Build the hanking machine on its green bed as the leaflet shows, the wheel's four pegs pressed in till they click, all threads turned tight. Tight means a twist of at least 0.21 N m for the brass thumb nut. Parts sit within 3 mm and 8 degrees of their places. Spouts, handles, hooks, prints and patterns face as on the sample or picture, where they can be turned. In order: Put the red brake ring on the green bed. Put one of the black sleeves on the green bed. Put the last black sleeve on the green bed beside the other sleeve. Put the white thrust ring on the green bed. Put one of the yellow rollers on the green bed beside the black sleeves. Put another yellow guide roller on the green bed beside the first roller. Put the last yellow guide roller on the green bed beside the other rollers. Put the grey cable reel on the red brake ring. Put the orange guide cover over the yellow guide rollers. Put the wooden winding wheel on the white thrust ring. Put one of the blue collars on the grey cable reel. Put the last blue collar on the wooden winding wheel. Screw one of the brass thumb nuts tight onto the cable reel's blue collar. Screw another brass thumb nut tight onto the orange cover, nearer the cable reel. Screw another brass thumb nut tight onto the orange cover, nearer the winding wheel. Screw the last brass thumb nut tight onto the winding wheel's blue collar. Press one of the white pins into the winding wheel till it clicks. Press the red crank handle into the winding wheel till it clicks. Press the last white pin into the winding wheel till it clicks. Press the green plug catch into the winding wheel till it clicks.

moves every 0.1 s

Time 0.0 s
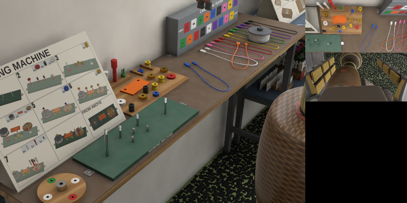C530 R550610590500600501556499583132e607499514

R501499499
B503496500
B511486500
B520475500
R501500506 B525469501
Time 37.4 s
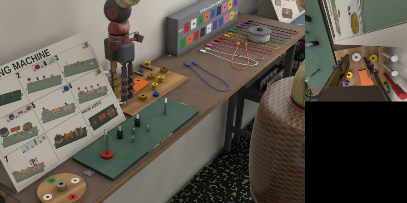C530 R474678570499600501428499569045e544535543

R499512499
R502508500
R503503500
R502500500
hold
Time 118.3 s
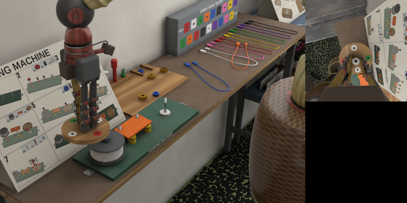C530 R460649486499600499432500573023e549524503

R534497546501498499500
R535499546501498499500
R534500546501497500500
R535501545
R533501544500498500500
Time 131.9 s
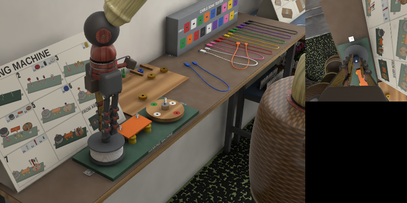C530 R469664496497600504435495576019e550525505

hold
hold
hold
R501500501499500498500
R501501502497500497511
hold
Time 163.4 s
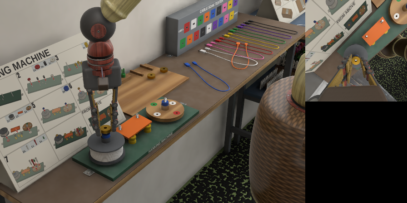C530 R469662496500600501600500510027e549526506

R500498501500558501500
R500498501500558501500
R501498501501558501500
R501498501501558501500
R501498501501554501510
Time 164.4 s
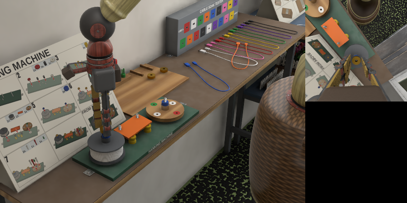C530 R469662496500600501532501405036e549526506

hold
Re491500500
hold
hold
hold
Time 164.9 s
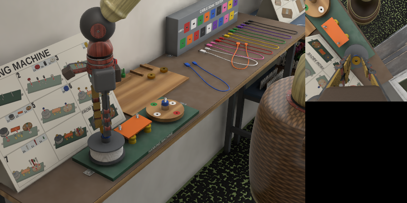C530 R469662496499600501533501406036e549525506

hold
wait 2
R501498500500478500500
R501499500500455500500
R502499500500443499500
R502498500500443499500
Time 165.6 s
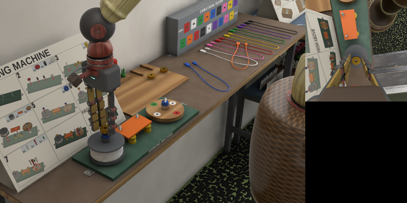C530 R469662496500600501581501441036e549525506

R502497500499443500500
R502498500499442500500
R502498501500442500500
R502498500500442499500
R502498500500442499500
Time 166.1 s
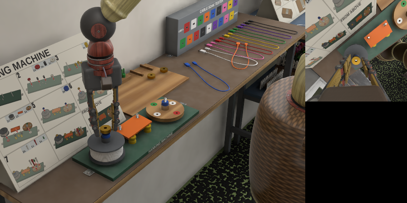C530 R469662496500600501592500539036e549525506

R502499501500443500500
R502498501499443500500
R502498501499442500500
R501498501500442500500
R501498500500443500500
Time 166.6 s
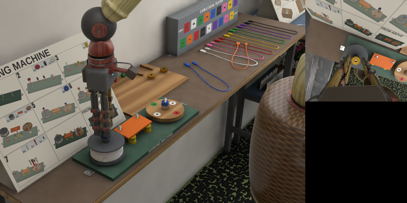C530 R469662497499600501514499599036e549525507

R501498500500443499500
R502498501500442499500
R502499501500442500500
R501498501500442500500
R501498500500443500500
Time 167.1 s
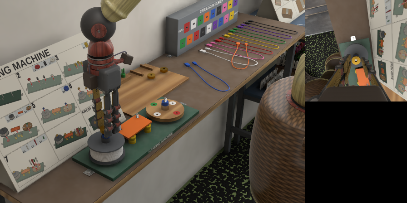C530 R469662497500600501422499563036e549525506

R501498500500443500500
R501498500500442500500
R501498501500442500500
R501498501500442499500
R501498500500443499500
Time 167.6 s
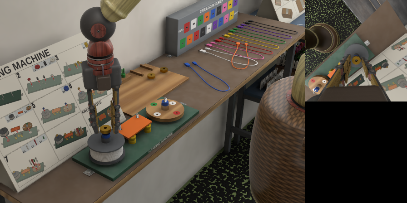C530 R469662497500600501406500466036e549525506

R501498500499443500500
R501498500499442500500
R502498500500442500500
R501498500500446500500
R501498500500465500500
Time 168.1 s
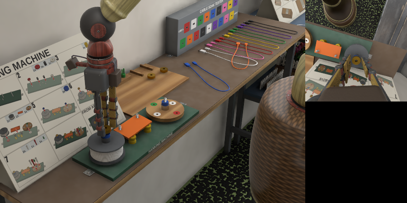C530 R469662497499600501476501403036e549525506

hold
R502499500500498500500
R502498500500500500464
hold
hold
hold
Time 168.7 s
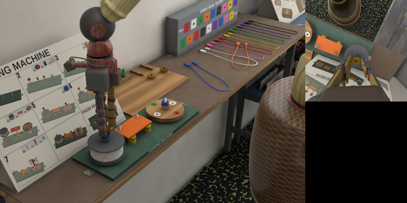C530 R469662496500600501481501402029e549525506

hold
hold
hold
hold
R502499501500504500500
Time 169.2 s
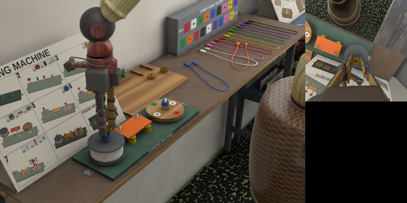C530 R469662496500600501480501402027e549525506

R502499501500523500500
R502499502500544500500
R502499502500556500500
R502499502501558501500
R502499502501558501500
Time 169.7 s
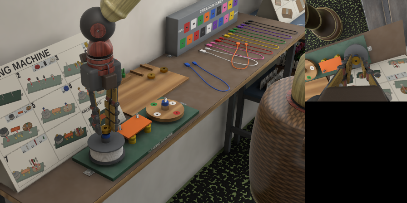C530 R469662496499600501415500447027e549525507

R502499501501558500500
R502498501500559500500
R503498501500559501500
R503499501500558500500
R503499501500558500500
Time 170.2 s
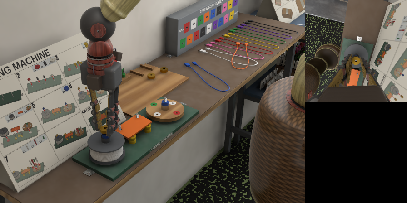C530 R469662497500600500411500545027e549525507

R503498501501558500500
R503499500501558500500
R503499500501558500500
R502499500500558501500
R502499500501558501500
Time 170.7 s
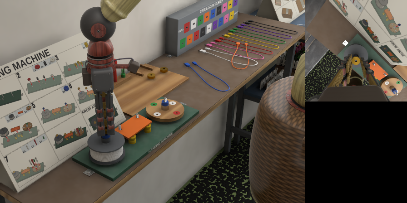C530 R469662497499600500493500600027e549525507

R502499500501558500500
R502498499500558500500
R502498499500558500500
R501498499500558501500
R501498500501557501500
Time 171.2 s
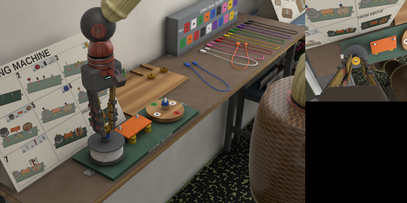C530 R469662496500600501582500557027e549525506

R501498500501557501500
R501498500500558501500
R500498500500558501500
R500498500500558501500
R500498500500558501500
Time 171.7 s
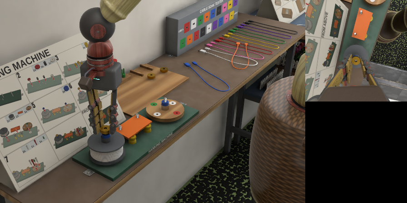C530 R469662496500600501591500459027e549526506

R500498501500558501500
R500498501501557501500
R500498501501554501510
R501498501501535501509
hold
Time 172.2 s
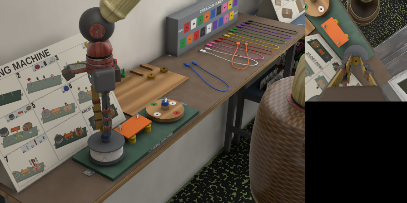C530 R469662496500600500533500405027e549526507

R501498501
hold
hold
hold
hold
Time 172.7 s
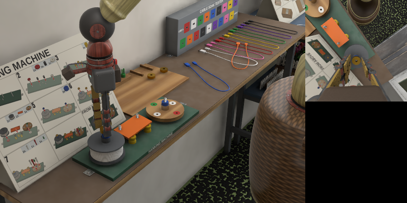C530 R469662496500600501533501405036e549526506

hold
hold
R501498500500478500500
R501498500500455500500
R502498500499443500500
R502498500499443500500
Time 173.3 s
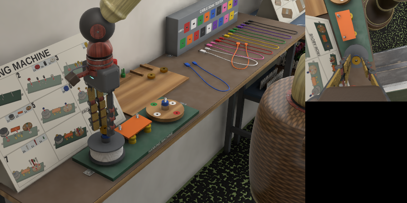C530 R469662496500600501575501433036e549526506

R502498500500443500500
R502498500500442500500
R502498500500442500500
R501498501500442500500
R502498501500442499500
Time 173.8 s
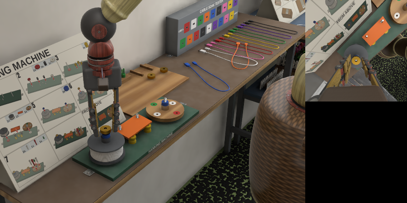C530 R469662496499600501596501529036e550526506

R502498501500443499500
R501498501499443499500
R501498501499442500500
R502498500500442500500
R502499500500443500500
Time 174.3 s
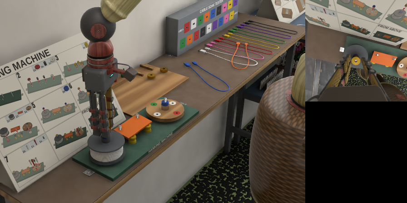C530 R469662496500600501524499597036e550526506

R502498500500443500500
R501498501500442500500
R501498501500442500500
R501498501500442499500
R501498501500443499500
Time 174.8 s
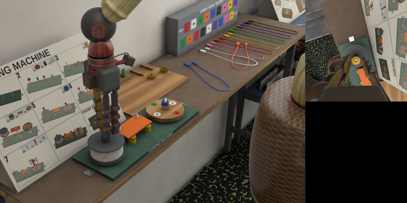C530 R469662497500600501429499571036e550526506

R501498500500443500500
R501499500499442500500
R502498500499442500500
R501498501500442500500
R501498500500443500500
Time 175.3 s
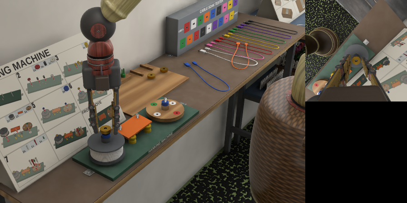C530 R469662497500600501403500476036e550526507

R501498500500443500500
R501498500500442500500
R501498500500442500500
R501498500500446500500
R502498500500465500500
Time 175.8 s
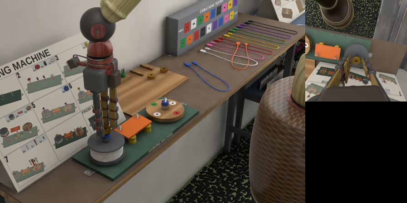C530 R469662497499600501469501405036e549526506

hold
Re490499498
R501498500500500500464
hold
hold
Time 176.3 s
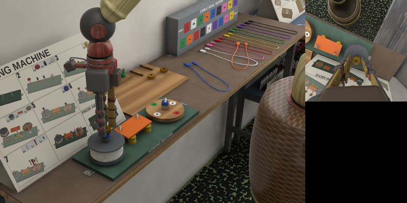C530 R469662496499600501481501402036e549525506

hold
hold
hold
hold
hold
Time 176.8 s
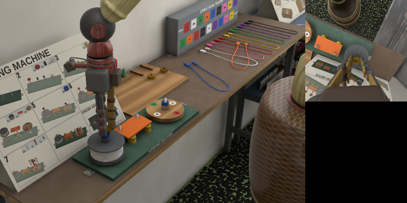C530 R469662496499600501481501402028e549525506

R502498501500504500500
R502498501500523500500
R502498501500544500500
R502498501500555500500
R502498501500557501500
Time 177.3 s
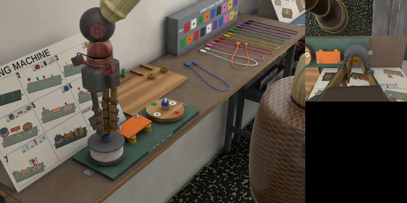C530 R469662497500600501435500424027e549525506

R502498501500558501500
R502498501500558501500
R502498500500558500500
R502498500501558501500
R502498500501558501500
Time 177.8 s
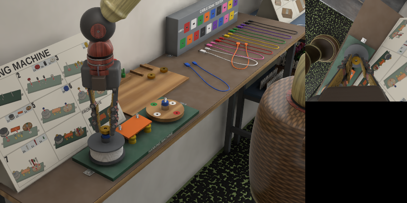C530 R469662497500600501401500517027e549525506

R502498500500557501500
R502498500500557501500
R502498500500558501500
R502498500500558501500
R501498500501558501500
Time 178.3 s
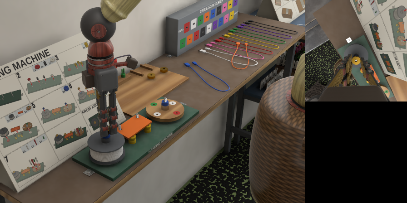C530 R469662496500600500463499593027e549525507

R501498500501558500500
R501499500501558500500
R501498500501557501500
R501498500501557501500
R501498500501558501500
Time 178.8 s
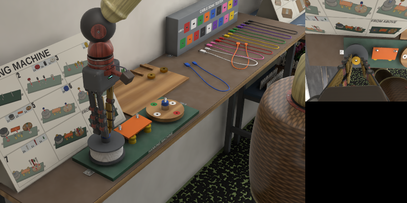C530 R469662496500600501560500580027e549525506

R501498500501558501500
R501498501501558501500
R501498501500558501500
R501498501500558501500
R501498501500557501500
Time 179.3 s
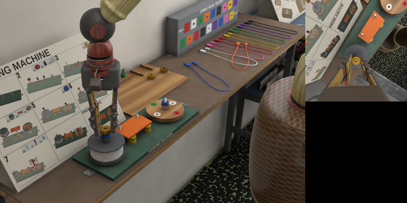C530 R469662496500600501599500489027e549526506

R501499501501557501500
R501499501501558501500
R501498501501558501500
R501498501501554501510
R502498501501535501509
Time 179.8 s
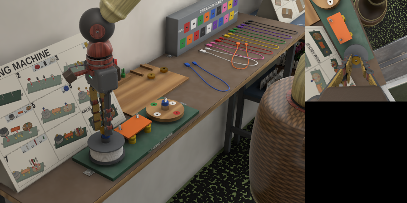C530 R469662496500600500544500410027e549526507

hold
hold
hold
R501498500
hold
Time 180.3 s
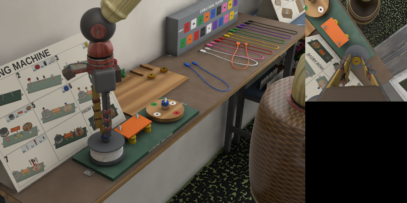C530 R469662497499600501532501405036e549526506

hold
hold
R502498500500478500500
R502498500500456500500
R502499500500445500500
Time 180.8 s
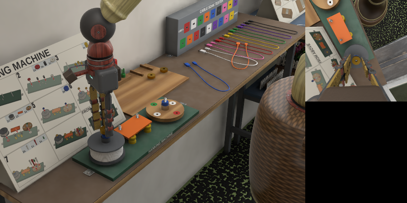C530 R469662496499600501559501419036e549526506

R502499500500444499500
R502498500500443499500
R501498500499443499500
R502498501499444500500
R502498501500444500500
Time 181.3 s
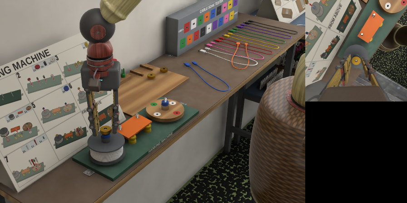C530 R469663496500600501600500506036e549526506

R502498500500444500500
R502498500500443499500
R502498501500443499500
R501498501499444500500
R501498501499444500500
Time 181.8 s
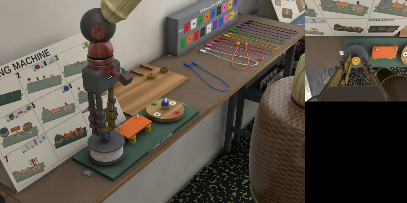C530 R469662496500600501548499588036e549526506

R502498501500444500500
R502498500500443500500
R502498500500443500500
R501498501500444500500
R501498501500444499500
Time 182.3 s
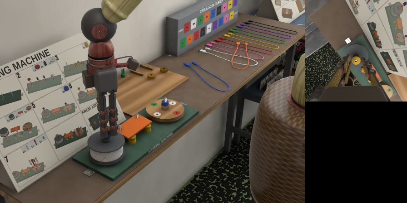C530 R469662497499600501451499587036e549526507

R501498501500444499500
R501498500500444500500
R501498500500443500500
R501498500500443500500
R501498500499444500500
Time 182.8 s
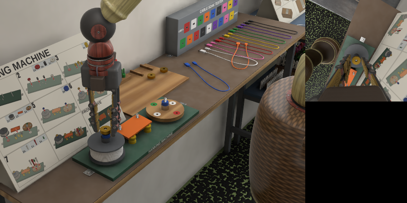C530 R469662497500600501400500505036e549526506

R501499500499444500500
R501498501500444500500
R501498500500447500500
R501498500500466500500
R501498500500486500500
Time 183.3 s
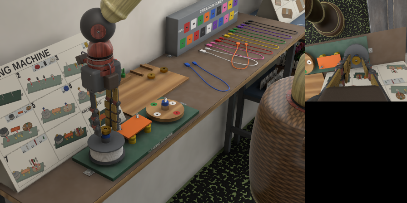C530 R469662497500600501433500426036e549526506

hold
R502498500500500500464
hold
hold
hold
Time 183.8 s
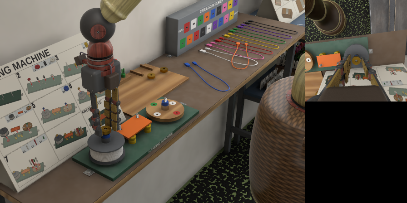C530 R469662497500600501434501425034e549526506

hold
hold
hold
hold
R502498501500504500500
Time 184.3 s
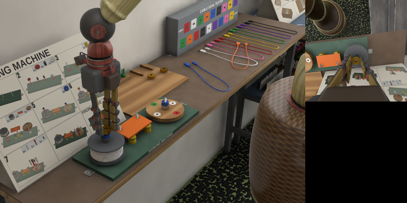C530 R469662496500600501434500425027e549526506

R502498501500522500500
R502498502500543500500
R502498502500554500500
R502498501501557500500
R502498501501557500500
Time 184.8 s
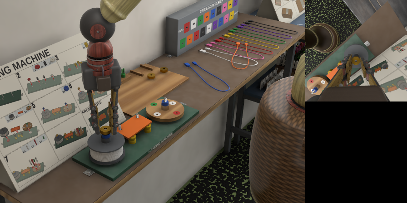C530 R469662496500600500401500484027e549526507

R503498501501557501500
R503498501500557501500
R503498501500557501500
R503498501500557500500
R503498500501557500500
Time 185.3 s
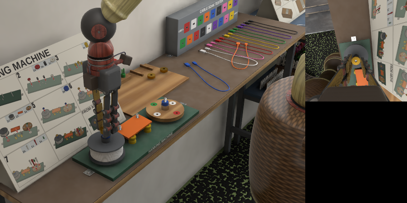C530 R469663497499600500434499575027e550526507

R503498500501557500500
R502498500500557500500
R502498500500557500500
R502498500500557500500
R502498500500557500500
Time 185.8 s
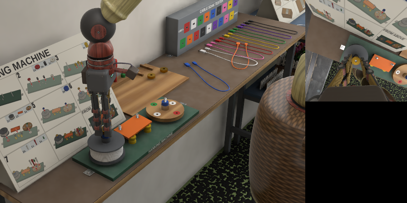C530 R469663497500600501528500596027e549526507

R502498499501556501500
R501498499501551501500
R501498500500547500500
R501498500500545500500
R501498500500544500500
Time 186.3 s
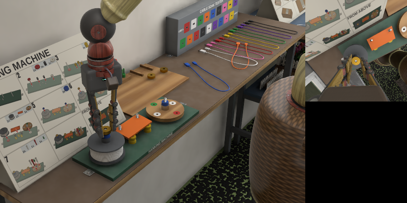C530 R469663496500600501592500538027e549526506

R501498500500544501500
R500498500500545501500
R501498501500545501500
R501498502500545501500
R501498502501545501500
